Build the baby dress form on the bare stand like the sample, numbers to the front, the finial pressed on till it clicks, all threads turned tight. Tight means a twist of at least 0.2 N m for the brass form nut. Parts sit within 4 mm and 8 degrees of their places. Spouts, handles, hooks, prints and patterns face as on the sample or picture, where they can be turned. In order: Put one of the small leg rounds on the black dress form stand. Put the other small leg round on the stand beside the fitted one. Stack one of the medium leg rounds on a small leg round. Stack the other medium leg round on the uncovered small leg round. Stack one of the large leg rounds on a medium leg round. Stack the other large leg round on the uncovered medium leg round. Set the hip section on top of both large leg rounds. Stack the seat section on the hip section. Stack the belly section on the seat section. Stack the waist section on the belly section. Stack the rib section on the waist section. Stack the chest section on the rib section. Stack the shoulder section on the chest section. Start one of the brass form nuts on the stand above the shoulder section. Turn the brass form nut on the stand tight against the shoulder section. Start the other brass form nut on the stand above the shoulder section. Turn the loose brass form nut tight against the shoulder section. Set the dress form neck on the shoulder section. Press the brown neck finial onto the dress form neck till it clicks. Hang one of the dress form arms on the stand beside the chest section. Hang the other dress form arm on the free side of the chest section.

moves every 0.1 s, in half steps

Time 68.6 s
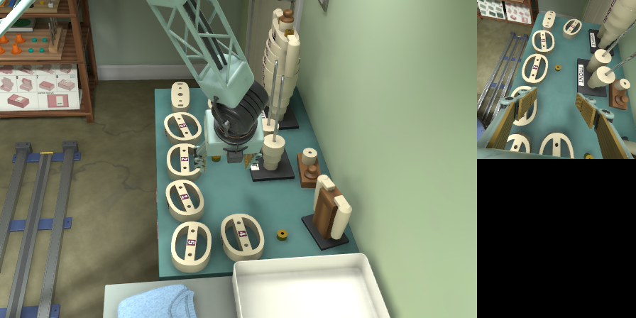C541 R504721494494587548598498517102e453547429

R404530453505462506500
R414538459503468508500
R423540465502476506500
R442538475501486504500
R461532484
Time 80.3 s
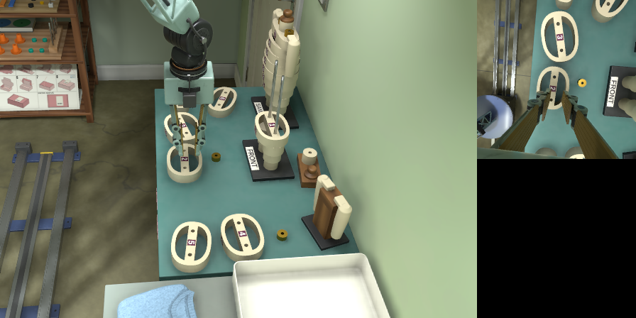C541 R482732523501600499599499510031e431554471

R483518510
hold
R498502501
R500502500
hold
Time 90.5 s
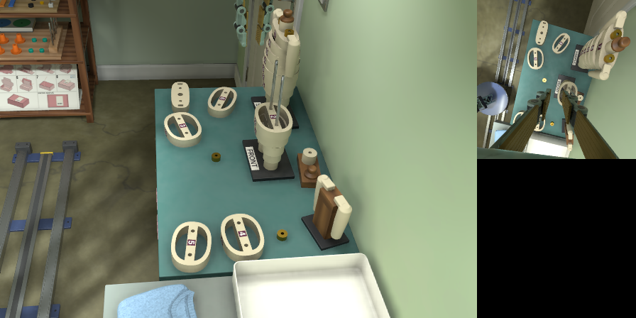C541 R518658543501600499597499525031e433550464

R426582531501494502500
R432586529501494502500
R438592527501494502500
R442594525501494502500
R445596523501494502500
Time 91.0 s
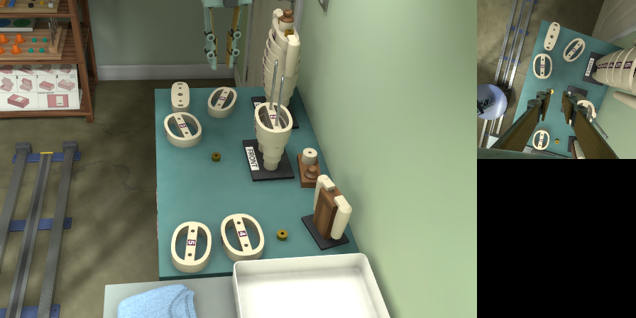C541 R500681551500600500595500530031e426550471

R445598523501494502500
R448600523
R449600522500496500500
R451600521502494499500
R452602520503494500500
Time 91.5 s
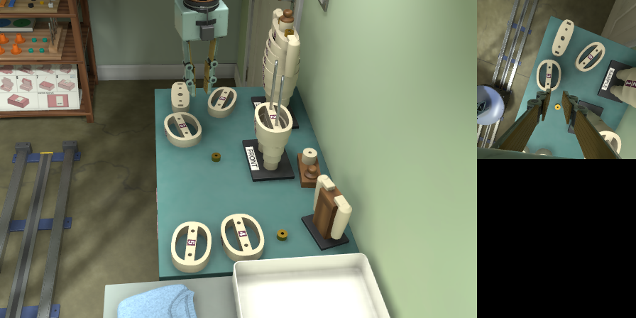C541 R487708557500600499594500535031e424558481

R457594516503496500500
R462586515501496502500
R468572513
R475562510
R481546508
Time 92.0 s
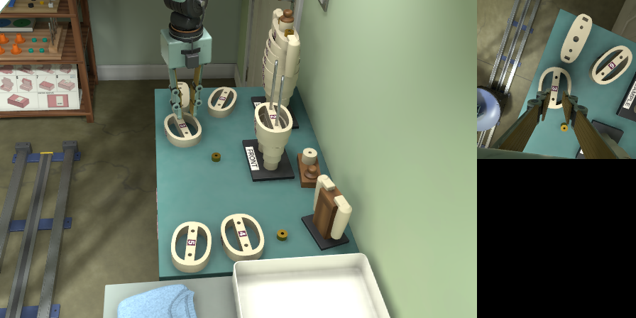C541 R477729561500600499593501537031e424567489

R487534507
R494520502502500499500
R497508500
hold
hold
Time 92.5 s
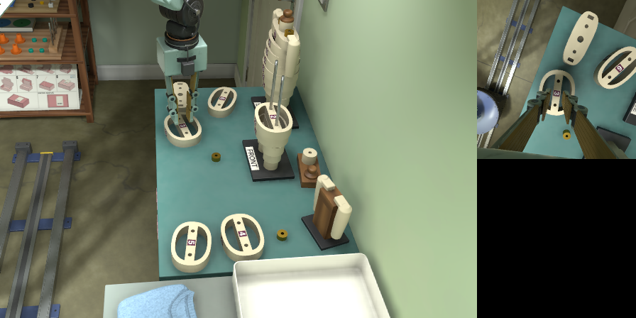C541 R475734561500600500593500537031e424569491

hold
hold
R500518500
R500534500
R500540500
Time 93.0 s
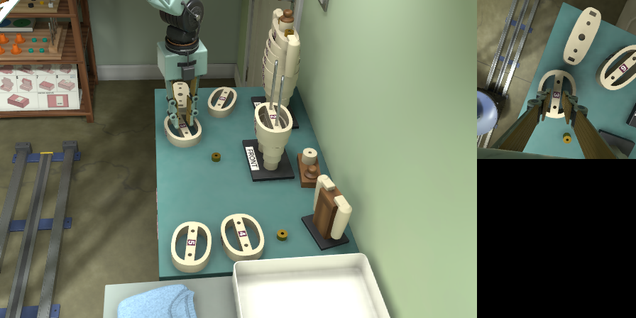C541 R476739561500600500593500537031e425572492

R500532500
R500524500
R500518500
R500506500
hold
hold
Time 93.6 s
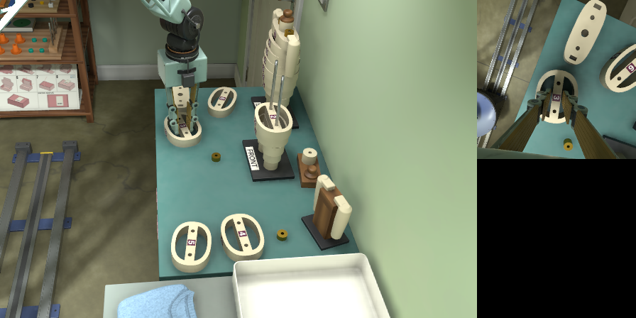C541 R475743561500600500593500537031e426575494

R500498500500500500479
hold
R500500500
hold
hold
hold
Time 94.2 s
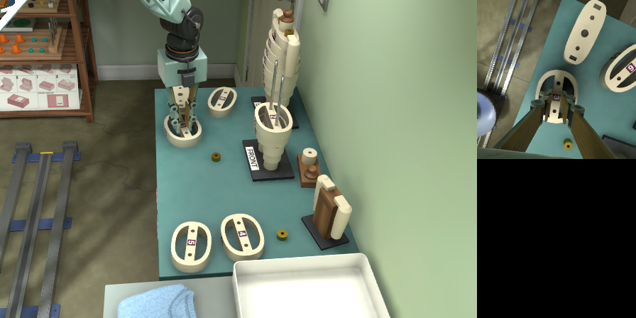C541 R475743561500600500593500537021e426575494

R500480500
R502456499
R505428496
R509414496500502500500
R517400493498504501500
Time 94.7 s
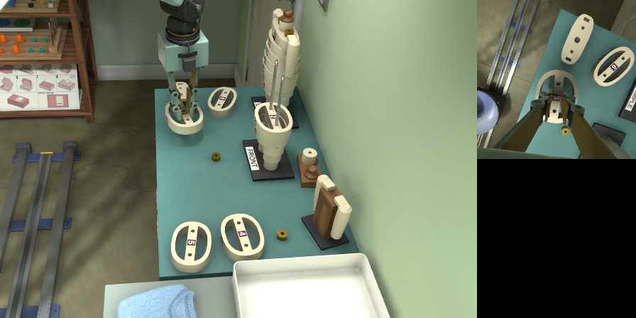C541 R477727561501600501593499537021e424567489

R523392491498506501500
R531394488498506501500
R537396486498508501500
R543400481498508501500
R550402481498508501500
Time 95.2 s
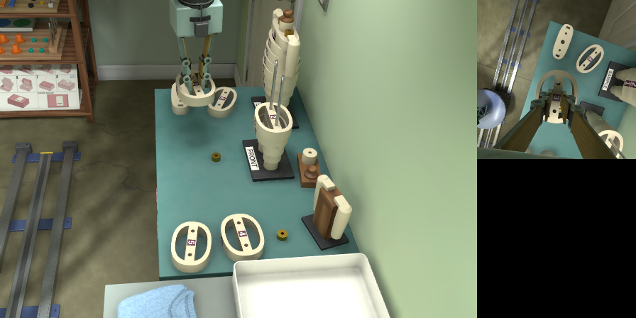C541 R486700557500600501595500530021e422554479

R555408477498508501500
R561410476498508501500
R568416471500506500500
R572420470499506498500
R575424468499508498500
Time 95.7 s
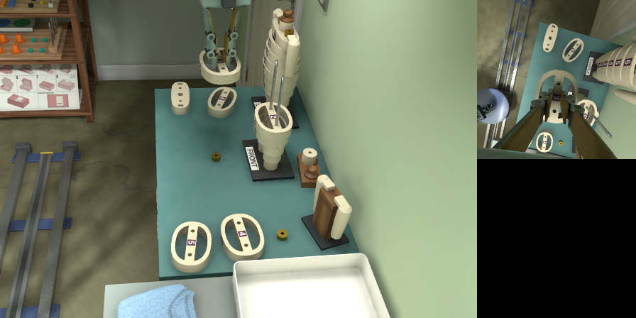C541 R503677549500600501597500524021e427550470

R580430467497508500500
R584436466499508498500
R587442464499506498500
R591448462499506498500
R594456462499506498500
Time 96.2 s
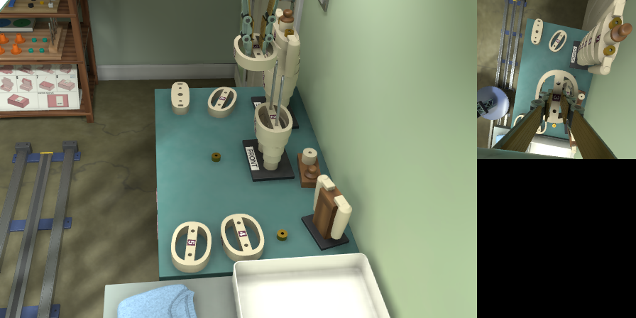C541 R525660540500600500598500518021e437553464

R586472465
R572486470499502498500
R549502479
R527510490
R510514497
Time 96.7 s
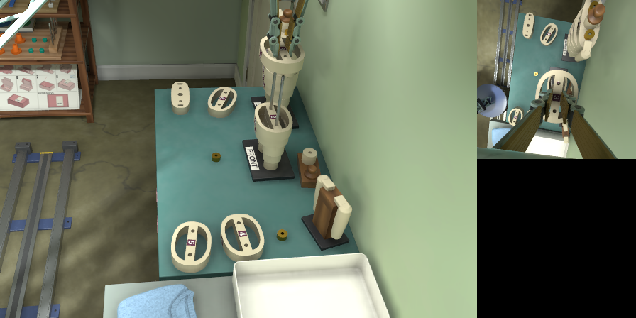C541 R539658534499600500599501517021e447561462

R504512499
R500512500
R500510500
hold
hold
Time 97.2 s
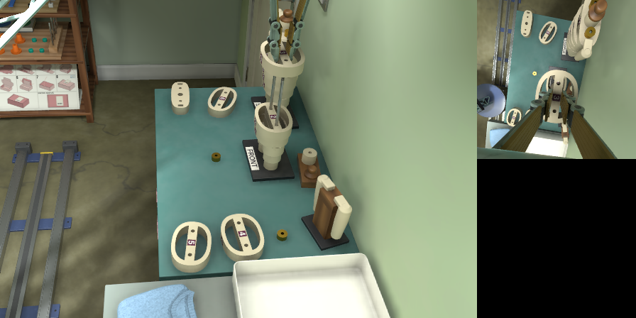C541 R539661534500600499599500517021e447561462

hold
R500510500
R498518501
R498520501
R500512500
R500508500
